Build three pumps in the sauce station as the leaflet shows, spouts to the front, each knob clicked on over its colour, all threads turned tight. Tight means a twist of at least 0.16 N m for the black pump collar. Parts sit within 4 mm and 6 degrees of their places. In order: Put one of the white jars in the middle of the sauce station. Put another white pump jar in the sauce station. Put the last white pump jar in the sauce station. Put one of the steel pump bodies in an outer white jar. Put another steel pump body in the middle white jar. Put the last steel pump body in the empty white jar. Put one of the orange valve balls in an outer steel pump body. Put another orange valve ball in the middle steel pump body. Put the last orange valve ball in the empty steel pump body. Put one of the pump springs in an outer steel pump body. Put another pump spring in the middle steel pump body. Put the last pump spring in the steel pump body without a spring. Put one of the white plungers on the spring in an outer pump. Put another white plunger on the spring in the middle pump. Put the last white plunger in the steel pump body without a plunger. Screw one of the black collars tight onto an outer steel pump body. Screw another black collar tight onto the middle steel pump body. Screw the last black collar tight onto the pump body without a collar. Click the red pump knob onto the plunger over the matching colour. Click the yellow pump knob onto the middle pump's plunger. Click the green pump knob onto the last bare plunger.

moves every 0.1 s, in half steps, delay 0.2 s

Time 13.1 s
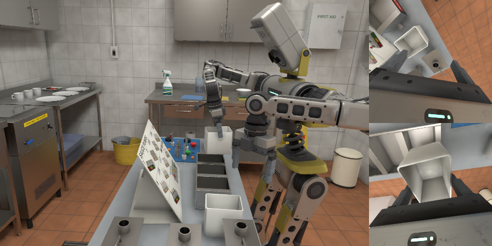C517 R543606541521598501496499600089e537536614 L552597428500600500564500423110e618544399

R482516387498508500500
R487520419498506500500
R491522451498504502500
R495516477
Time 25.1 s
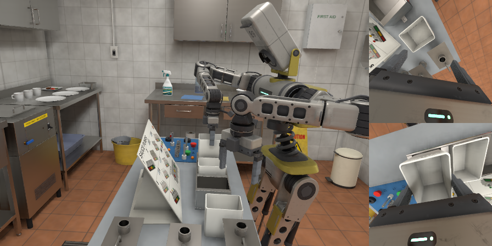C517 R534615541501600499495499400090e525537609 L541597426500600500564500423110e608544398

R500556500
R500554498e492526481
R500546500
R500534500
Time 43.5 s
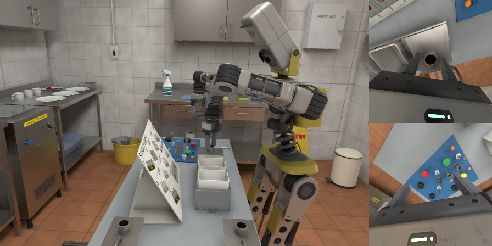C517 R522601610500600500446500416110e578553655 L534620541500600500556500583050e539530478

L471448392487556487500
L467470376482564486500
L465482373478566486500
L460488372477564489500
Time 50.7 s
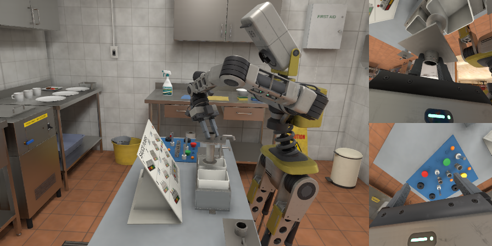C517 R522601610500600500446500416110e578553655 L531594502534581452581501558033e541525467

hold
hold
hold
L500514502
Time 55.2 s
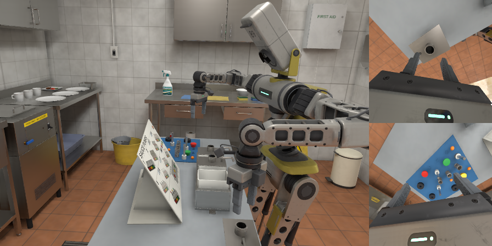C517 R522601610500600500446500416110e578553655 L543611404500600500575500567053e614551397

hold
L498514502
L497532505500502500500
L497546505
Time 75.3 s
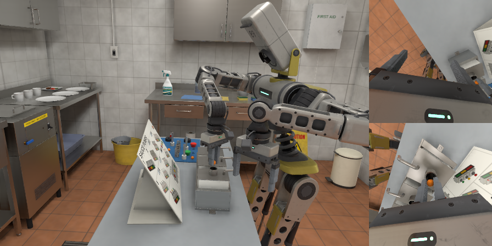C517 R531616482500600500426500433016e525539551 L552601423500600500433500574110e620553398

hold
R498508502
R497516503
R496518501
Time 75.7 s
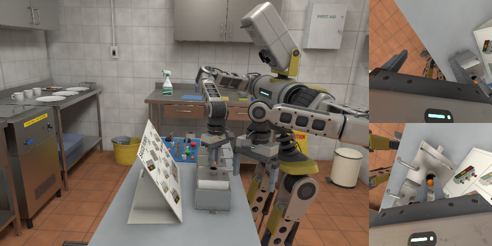C517 R531616482500600500426500433016e525539551 L552601423500600500433500574110e620553398

R498514500
R500508500
R502502500500500500510
hold
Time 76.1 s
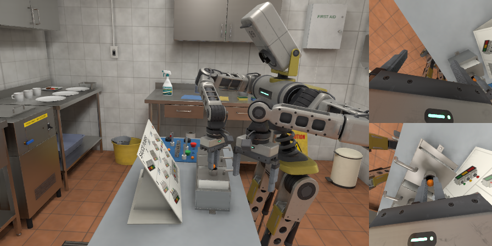C517 R530619483500600500426500433016e525541551 L552601423500600500433500574110e620553398

R500500500
hold
hold
hold
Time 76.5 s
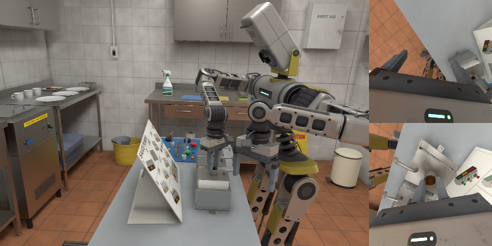C517 R530620482500600500426500433026e525541550 L552601423500600500433500574110e620553398

hold
hold
hold
hold
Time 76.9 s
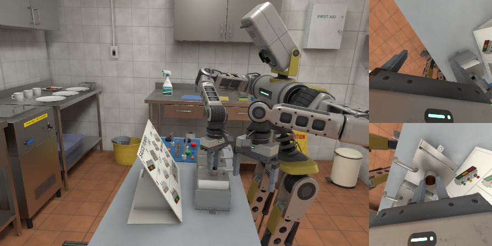C517 R530620482500600500426500433026e525541550 L552601423500600500433500574110e620553398

hold
hold
hold
hold
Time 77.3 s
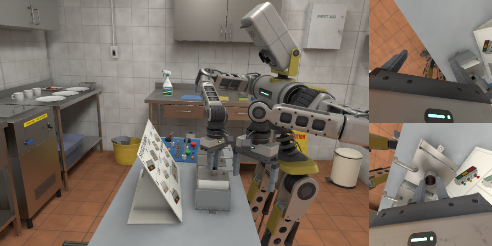C517 R530620482500600500426500433026e525541551 L552601423500600500433500574110e620553398

hold
R496478509
R491458523500502500500
R475460559498504500500
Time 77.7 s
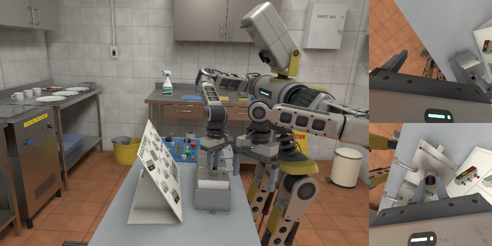C517 R530618483500600500426500433026e525540551 L552601423500600500433500574110e620553398

R461476597500506500508
R451486618500508500500
R449492625500508500500
R447496625502510498500
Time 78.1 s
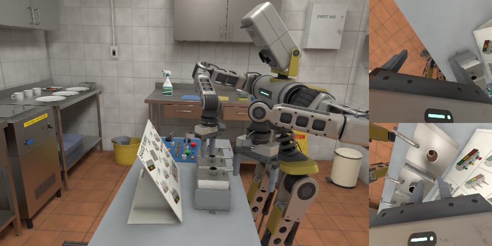C517 R524612498500600500424499435034e521536564 L552601423500600500433500574110e620553398

R447500625502510498500e506494618
R449506625502508500500e516496613
R449510625502508500500e523504608
R449516625502508500500e530510602
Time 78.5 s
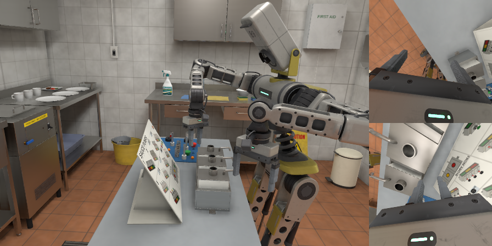C517 R513611525500600499419500441034e520533591 L552601423500600500433500574110e620553398

R448520623502508500500
R450524622502508500500
R450528622500508500500
R450532622500508502500
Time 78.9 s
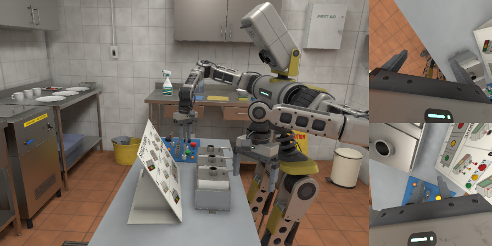C517 R501615552501600500416500446034e527536613 L552601423500600500433500574110e620554398

R450534620502510502500e534516552
R450534620502510500500
R449534618500508500500
R454536613500508500500
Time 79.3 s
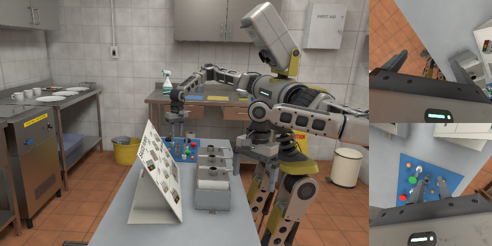C517 R491622579500600500412500452034e535541628 L552601423500600500433500574110e620553398

R458532602502506502500
R468526577502504502500
R479518550500504502500
R489508523
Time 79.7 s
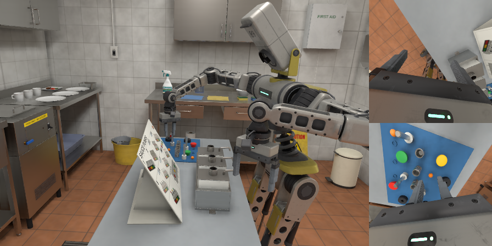C517 R481629603500600500410500456034e540546634 L552601423500600500433500574110e620553398

hold
hold
hold
hold
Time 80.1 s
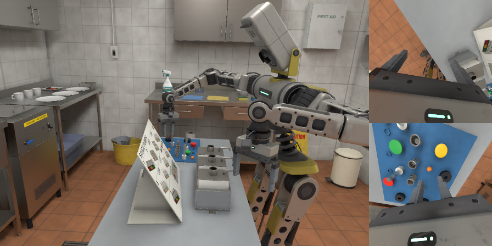C517 R479631607500600500410500457034e540548635 L552601423500600500433500574110e620553398

R502518500
R505540497
R505558497e487516487
R504566499
R504568499
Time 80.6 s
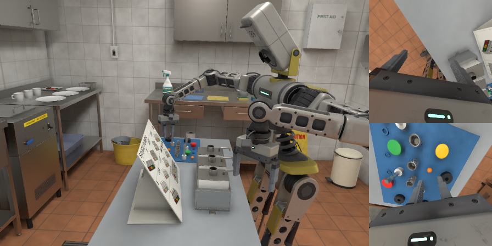C517 R480636607500600500409500458034e538550633 L552601423500600500433500574110e620553398

R502564500500500500500
R500552500
R500538500
R500520500
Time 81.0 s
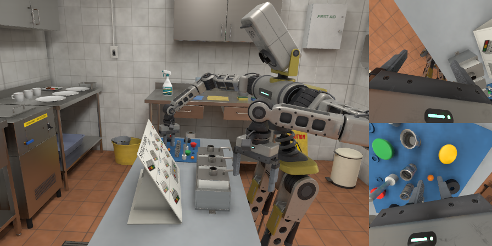C517 R480649607500600500409500458034e536555631 L552601423500600500433500574110e620553398

hold
hold
hold
R500498500500500500477
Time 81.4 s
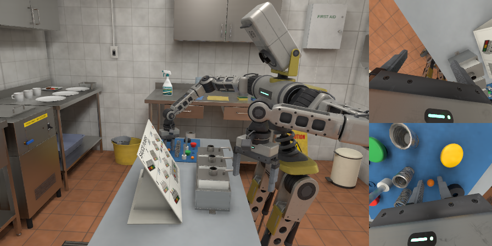C517 R480655607500600500409500458034e535558629 L552601423500600500433500574110e620553398

hold
R500500500
hold
hold
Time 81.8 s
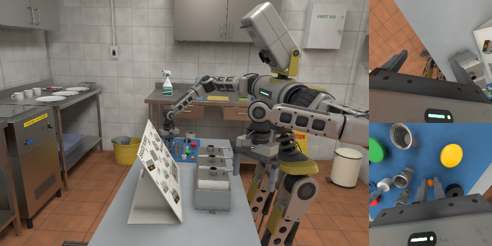C517 R480654607500600500409500458016e535558629 L552601423500600500433500574110e620553398

R500500500500500500493
R500500500500500500504
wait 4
R500474500
R503446495
R511420477
R524408453
R538420424e508456506
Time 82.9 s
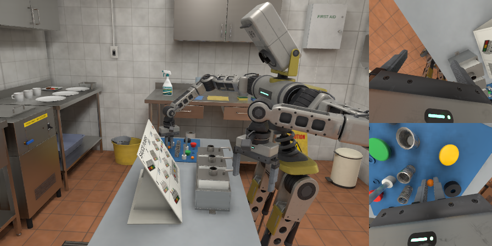C517 R480649606500600500410500457016e536555631 L552601423500600500433500574110e620553398

R551440400500498498500e494464491
R558458388e482470477
R560468386
R562474385
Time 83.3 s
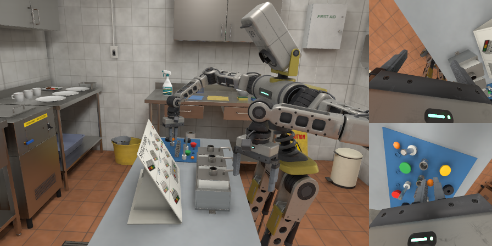C517 R490630588500600500410500457016e537544631 L552601423500600500433500574110e620553398

R561474383500498500500
R562474385
R564474387e462476431
R564476387
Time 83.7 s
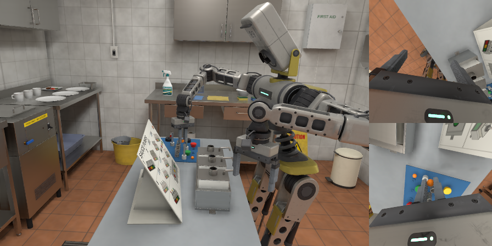C517 R501625566500600500410500456016e532541624 L552601423500600500433500574110e620554398

R564476385498498498500
R566476386
R567476388e476484397
R562478393e484484395
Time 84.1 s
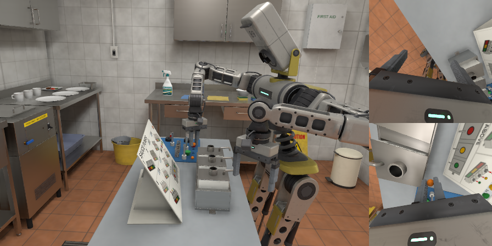C517 R515620541500600500411500455016e524537607 L552601423500600500433500574110e620553398

R556482403500498500500
R541496429
R527506455
R512506479
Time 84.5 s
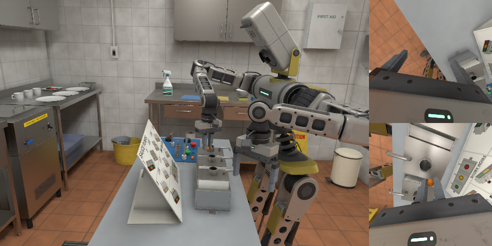C517 R530615516500600501411500454016e520535580 L552601423500600500433500574110e620553398

hold
hold
hold
hold
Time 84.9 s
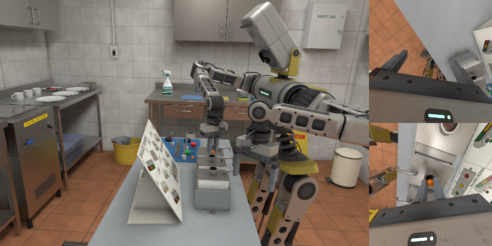C517 R532616511500600500411500454016e519535578 L552601423500600500433500574110e620553398

R498508502
R498516502
R498518502
R500514500
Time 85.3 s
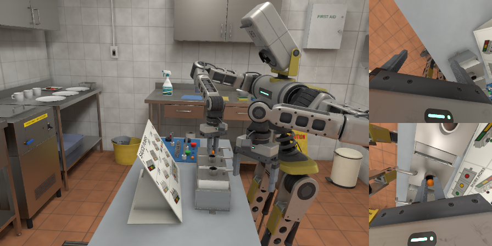C517 R532617512500600500411500454016e519536578 L552601423500600500433500574110e620553398

hold
R500502500500500500510
R500500500
hold
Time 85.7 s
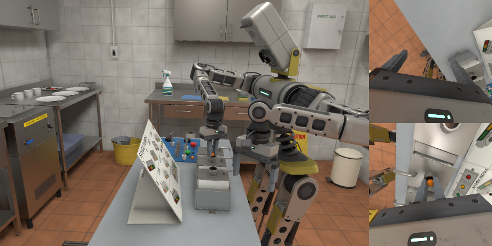C517 R532619512500600500411500454022e519537577 L552601423500600500433500574110e620553398

hold
hold
hold
hold
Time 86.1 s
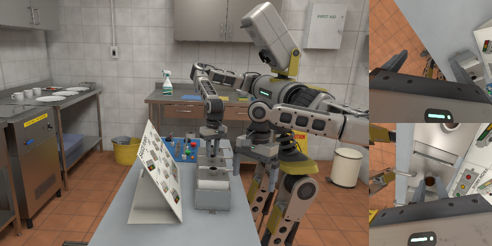C517 R532619512500600500411500454026e519537577 L552601423500600500433500574110e620553398

hold
hold
hold
hold
R498478509500508500500
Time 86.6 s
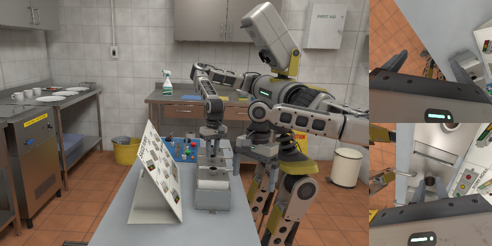C517 R532619512500600500411500454026e519537577 L552601423500600500433500574110e620553398

R493458524500522500500
R483458559500552500500
R474472594500582498508e516468597
R469488614500600500500
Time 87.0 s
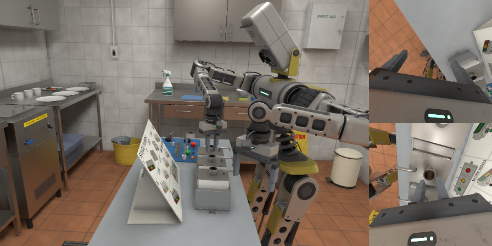C517 R531614516500600500406500466026e520534581 L552601423500600500433500574110e620553398

R468500618500606500500
R466518621500608500500
R466534621502608500500
R468546618502606500500e547524598
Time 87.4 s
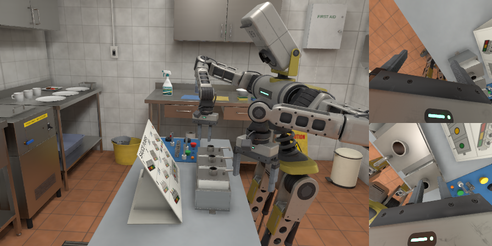C517 R524612540500600499408500540034e525530604 L552601423500600500433500574110e620553398

R467552616500604500500e552548593
R470556610500598500500e555562586
R474556600502588500500e553560570
R480544574502566500500
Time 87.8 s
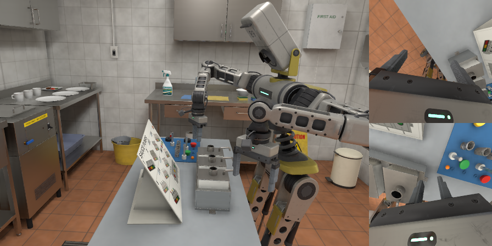C517 R517622566500600499464501593034e535537627 L552601423500600500433500574110e620553398

R486528548502542500500
R493514522502520502500
R497504507500506502500
R500500500500500500500
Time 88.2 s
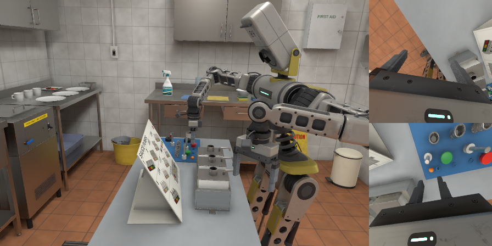C517 R514630580501600500508500600034e544546638 L552601423500600500433500574110e620553398

hold
R500502500
R502520500
R503540497
